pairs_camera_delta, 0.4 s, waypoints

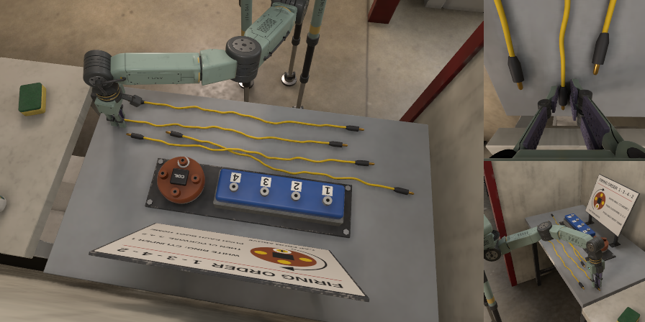R -379 -133 1036, -13 36 92, -14 92 -38, 20. Base. Camera 922, -2 -38 -93

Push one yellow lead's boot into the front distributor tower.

position x=+0 y=-1 z=+2 rotation rx=+0.4 ry=+0.0 rz=+0.0 grip=-20 | base forward=+0 left=+0 turn_left=+0.0
